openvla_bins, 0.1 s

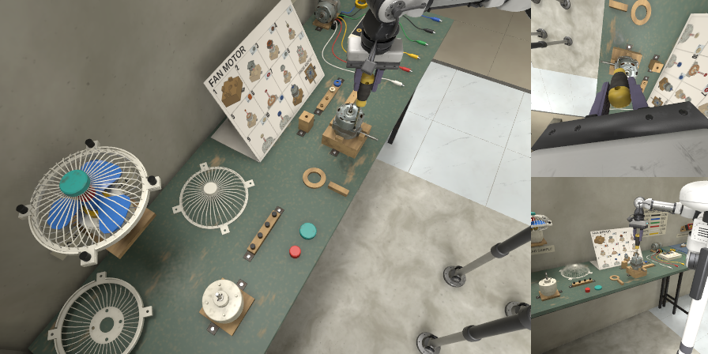R 241 -221 846, 6 49 87, -99 -7 12, 31. Base. Camera 913, -6 -50 -87

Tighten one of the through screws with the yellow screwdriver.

128 128 128 129 136 142 50 128 128 128
